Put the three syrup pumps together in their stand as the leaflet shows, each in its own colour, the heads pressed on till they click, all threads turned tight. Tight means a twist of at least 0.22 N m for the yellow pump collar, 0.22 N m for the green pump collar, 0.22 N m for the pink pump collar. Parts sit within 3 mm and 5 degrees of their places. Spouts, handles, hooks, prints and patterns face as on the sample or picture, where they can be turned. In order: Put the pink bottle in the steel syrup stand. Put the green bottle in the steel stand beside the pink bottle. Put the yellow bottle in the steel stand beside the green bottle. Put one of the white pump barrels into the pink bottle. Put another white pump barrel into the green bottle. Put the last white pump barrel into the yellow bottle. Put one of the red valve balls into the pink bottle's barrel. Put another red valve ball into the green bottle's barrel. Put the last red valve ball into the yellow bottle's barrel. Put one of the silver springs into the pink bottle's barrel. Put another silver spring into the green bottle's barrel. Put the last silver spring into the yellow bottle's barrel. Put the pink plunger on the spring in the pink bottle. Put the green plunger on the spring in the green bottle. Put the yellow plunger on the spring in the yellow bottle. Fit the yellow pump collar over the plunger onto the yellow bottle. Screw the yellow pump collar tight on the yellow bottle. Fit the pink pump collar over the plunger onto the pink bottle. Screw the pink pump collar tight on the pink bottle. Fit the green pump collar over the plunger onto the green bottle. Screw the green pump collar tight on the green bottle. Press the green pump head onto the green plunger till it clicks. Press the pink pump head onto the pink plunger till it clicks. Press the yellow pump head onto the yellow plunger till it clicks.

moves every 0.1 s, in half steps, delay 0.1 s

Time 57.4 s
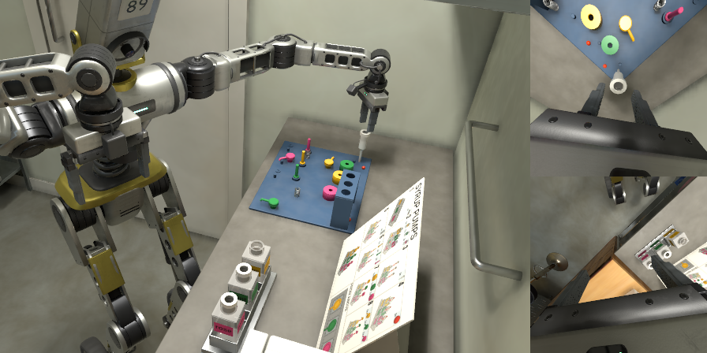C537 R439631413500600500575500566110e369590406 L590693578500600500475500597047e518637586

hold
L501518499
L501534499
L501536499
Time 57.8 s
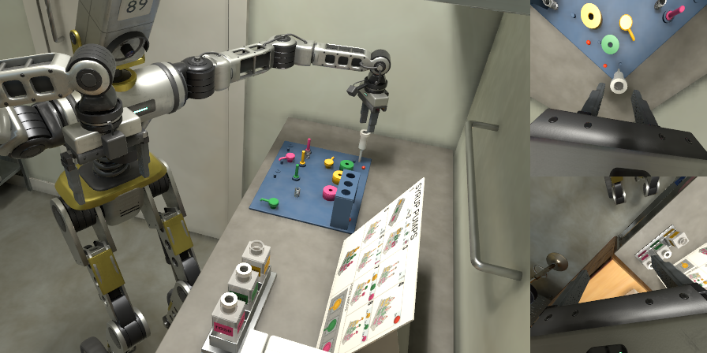C537 R439631413500600500575500566110e369590406 L590694578500600500475500597047e518637586

L500528500
L500516500
hold
hold
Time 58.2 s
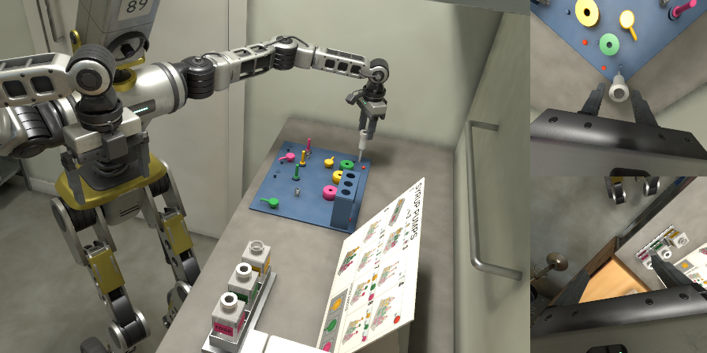C537 R439631413500600500575500566110e369590406 L590700578500600500475500597047e519638585

L500498500500500500481
hold
L500500500
hold
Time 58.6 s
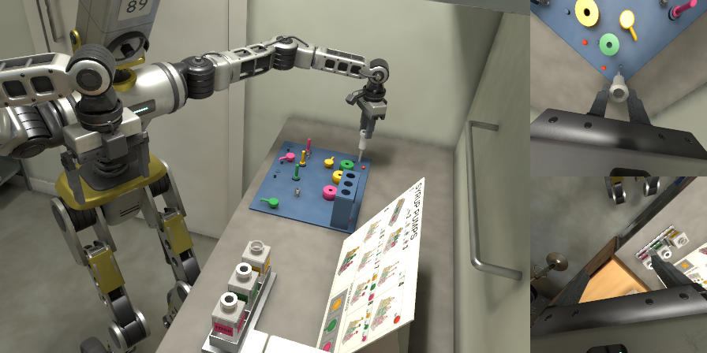C537 R439631413500600500575500566110e369590406 L590700578500600500475500597032e519638585

L500500500500500500495
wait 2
L496472493500500500506
L488446481
L467440451
L448448420
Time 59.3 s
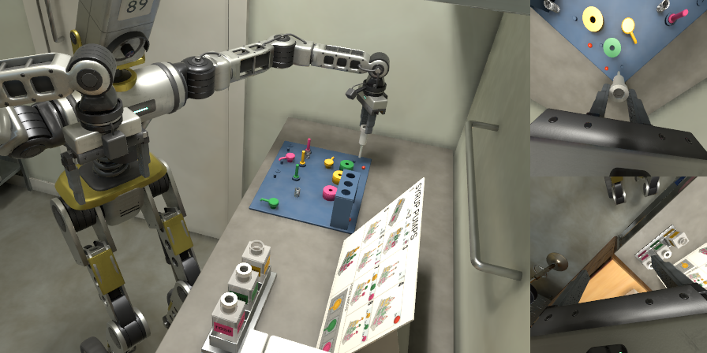C537 R439631413500600500575500566110e369590406 L588693575500600500475500597032e517637587

L436460401499502501500
L429472394
L427480390
L427482390
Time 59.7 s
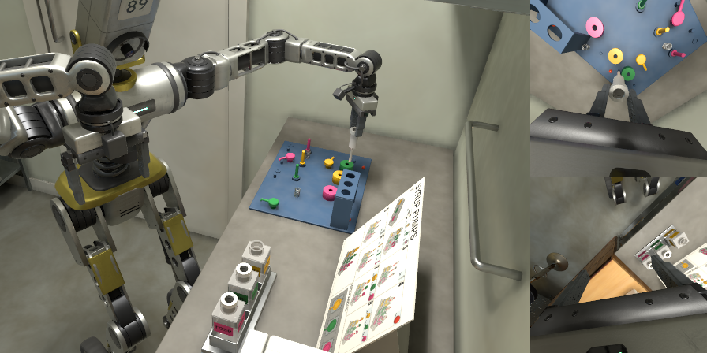C537 R439631413500600500575500566110e369590406 L574685553501600500476500597032e513636591

L427482390499502501500
L427480390
L426480388
L427480390500502503500
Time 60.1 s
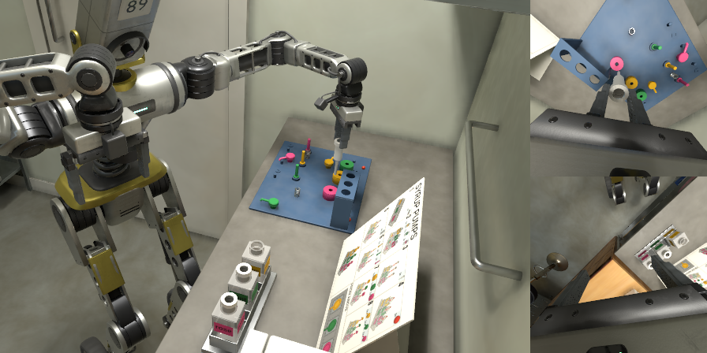C537 R439631413500600500575500566110e369590406 L559680530501600500477500597032e516636588

L427480390
Re500500500 L430480390e545496432
L429480391
L429478391499502499500
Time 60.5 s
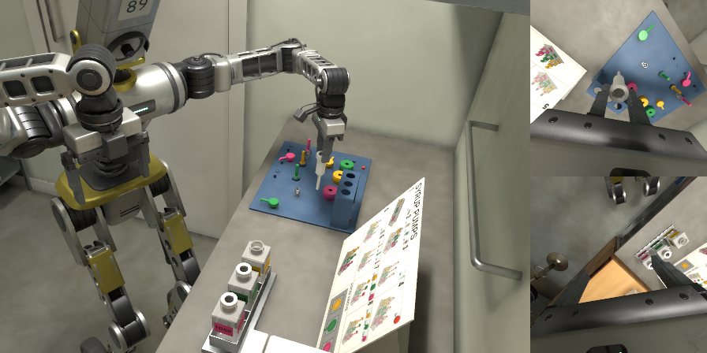C537 R440631413500600500575500566110e369590406 L544676506500600500477500597032e525636576

L429480391
L429480391
L429478391
L429478391499502501500e514480379
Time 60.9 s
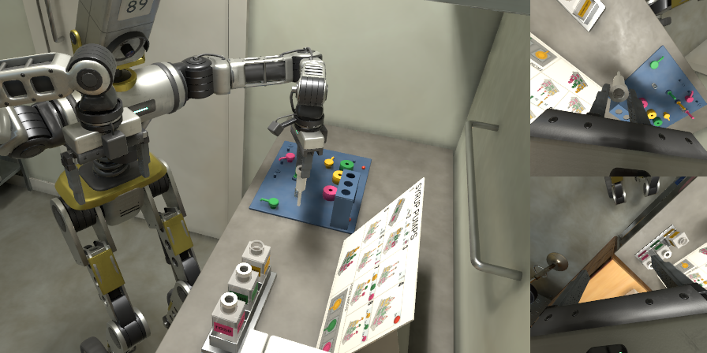C537 R439631413500600500575500566110e369590406 L529671482501600500478500598032e534634555

L430480392e502476378
L430480392e491476378
L430480392e480470381
L434482400500502500500e471460395
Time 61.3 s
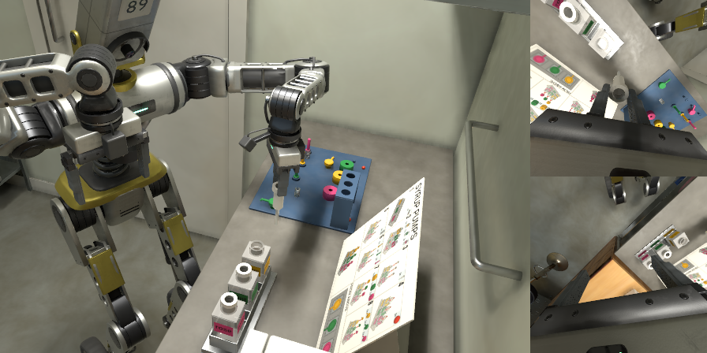C537 R440631413500600500575500566110e369590406 L513667459500600500479500598032e535630528

L449494424
L467506451
L486508477
hold
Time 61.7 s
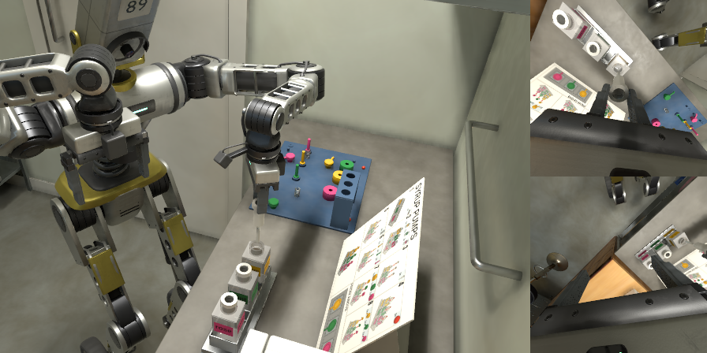C537 R439631412500600500575500566110e369590406 L504666444500600501480499598032e530625510

hold
hold
L500524500
L500548500
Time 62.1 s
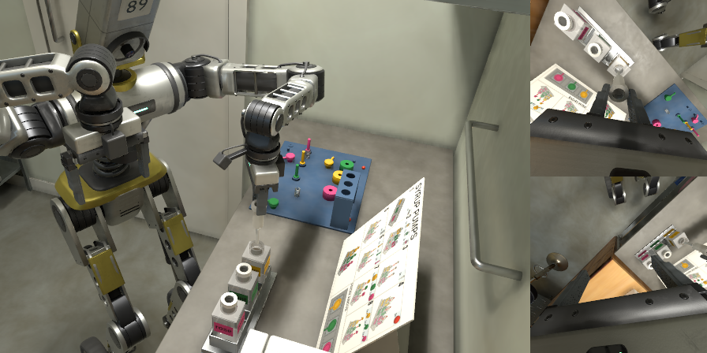C537 R439631413500600500575500566110e369590406 L504667444500600500480500598032e530625510

L500566500
L501572501
L500570500
L499562501
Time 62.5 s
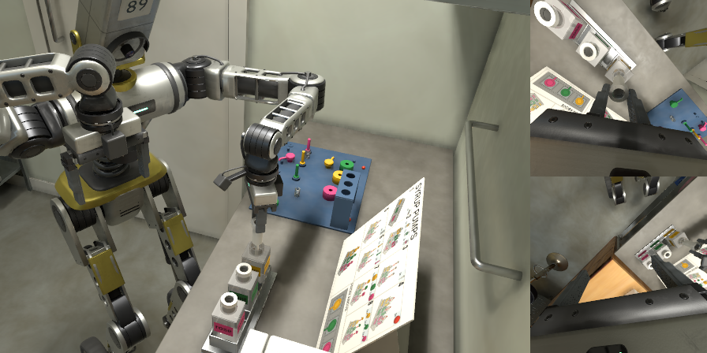C537 R439631413500600500575500566110e369590406 L504681444500600500480500598032e531631510

L499556501
L500550500
L500540500
L500526500
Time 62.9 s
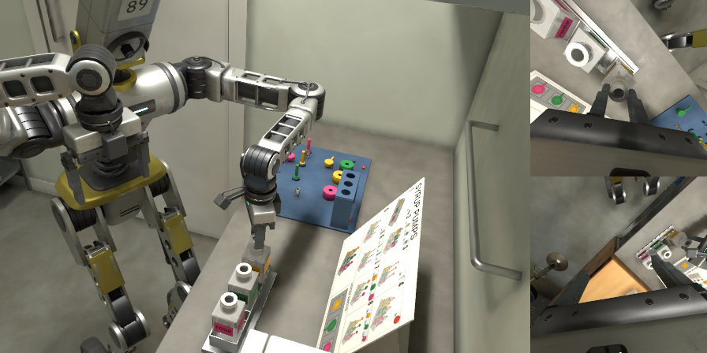C537 R439631413500600500575500566110e369590406 L504693444500600500480500598032e531637510

L500512500
L500504500
hold
hold
L500500500500500500512
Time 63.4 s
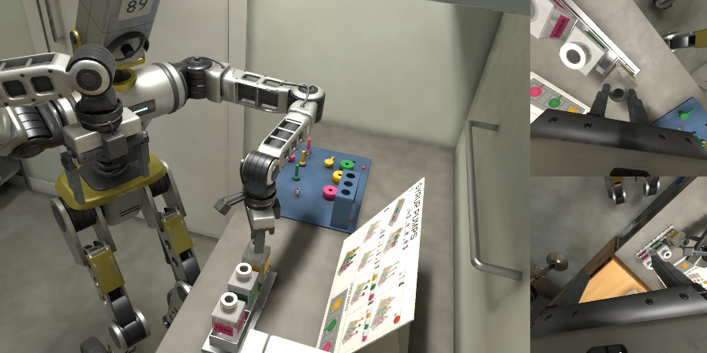C537 R439631413500600500575500566110e369590406 L504695444500600500480500598032e531639510

hold
hold
L500500500
L501486501
L503460503
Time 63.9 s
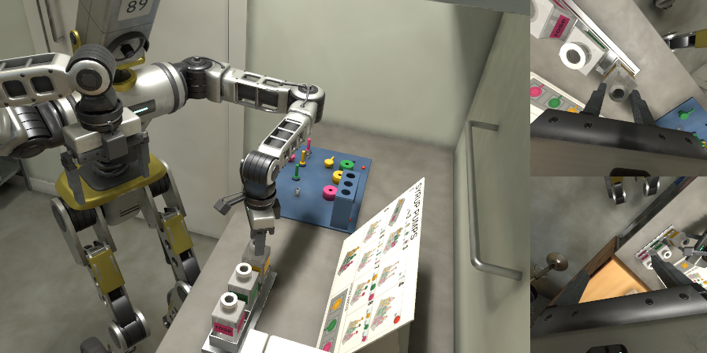C537 R439631413500600500575500566110e369590406 L504695444500600500480500598044e531639510

L510430513
L521406527
L539418552
L558456580500502500500e522480592
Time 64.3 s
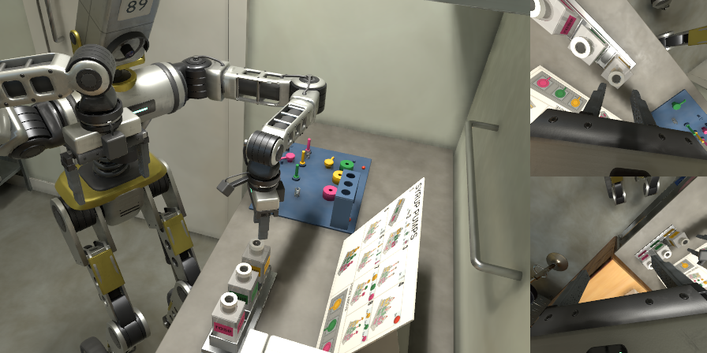C537 R439631412500600500575500566110e369590406 L506682447500600500480500598044e532633514

L572490600500504500482e520496614
L577504606e513510623
L577506606e502510620
L576508605501502501500
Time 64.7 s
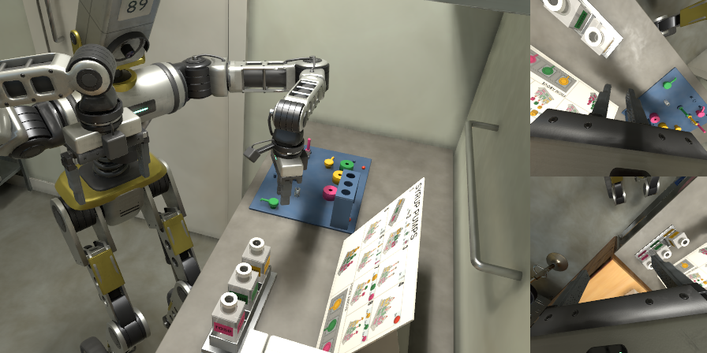C537 R440631413500600500575500566110e369590406 L520676467500600499482501598026e536631537

L576508605
L576508605
L576508605501502499500
L576508605
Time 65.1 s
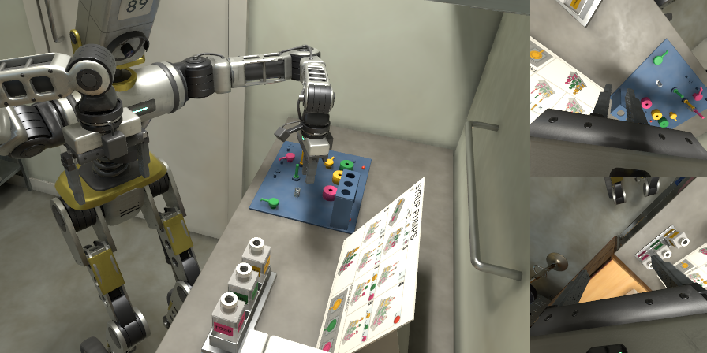C537 R439631413500600500575500566110e369590406 L536678489500600499483501598026e532634561

L577506603501502499500
L577506603500502500500
L576508605500502500500
L576510605501502499500
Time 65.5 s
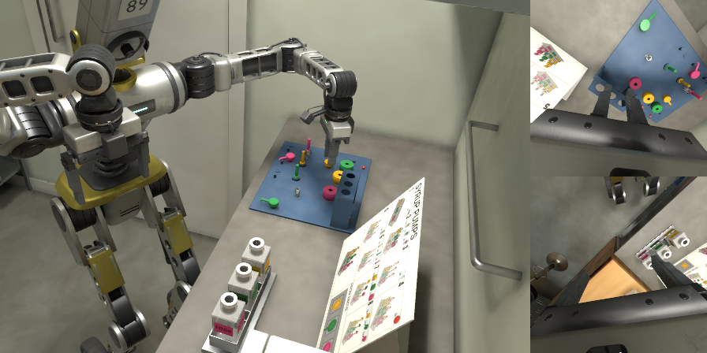C537 R439631413500600500575500566110e369590406 L553679512500600499484501599026e524636578

L574520603501502499500
L573536599500502500500
L567556593
L561574583501502499500
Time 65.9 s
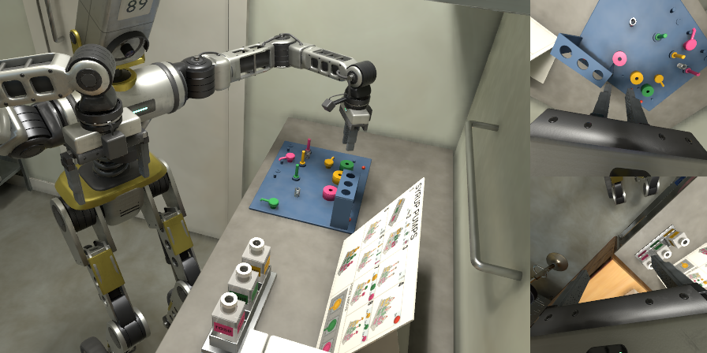C537 R439631413500600500575500566110e369590406 L569684535500600499485501599026e518636586

L556586576
L557590573501502499500
L555592572
L552590569500502500500
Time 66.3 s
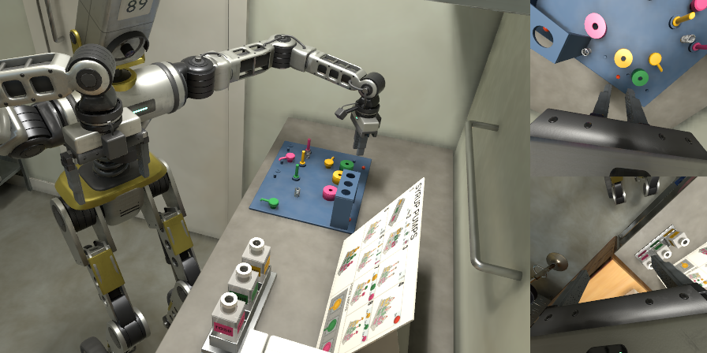C537 R439631413500600500575500566110e369590406 L581701553500600500486500599026e518637586

L545578559
L535558542500502497500
L521536524
hold
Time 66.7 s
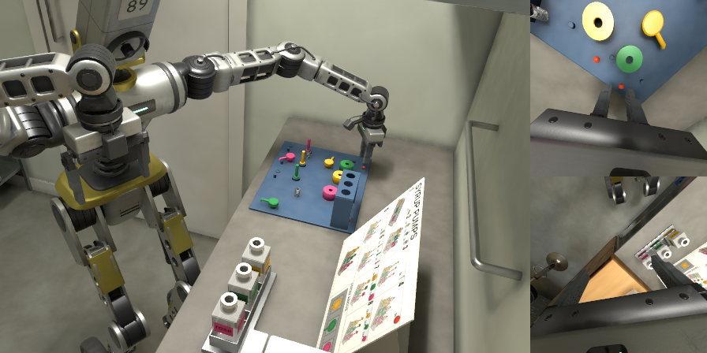C537 R440631413500600500575500566110e369590406 L590717566500600500487500599026e523640579

L503504500
hold
hold
L500518500
